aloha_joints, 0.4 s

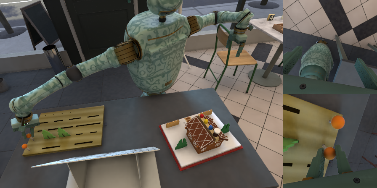R joints 128 134 -99 59 85 -85 -48, -36 -841 49, 0 -34 -94, 0 -94 34, 23. L joints 137 103 -111 132 147 -137 145, 298 433 200, 0 0 -100, 88 -48 0, 110. Torso joints 295. Base. Camera 736 -600 763, -61 40 -69, 60 80 -7
[2.395, 1.793, -1.944, 2.304, 2.565, -2.392, 2.526, 1.00, 2.233, 2.335, -1.732, 1.030, 1.489, -1.480, -0.830, 0.21, 0.295, 0.000, 0.000, 0.000]

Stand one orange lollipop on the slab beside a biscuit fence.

[2.397, 1.793, -1.957, 2.303, 2.551, -2.382, 2.517, 1.00, 2.134, 2.326, -1.611, 1.134, 1.576, -1.646, -0.717, 0.18, 0.298, 0.000, 0.000, 0.000]
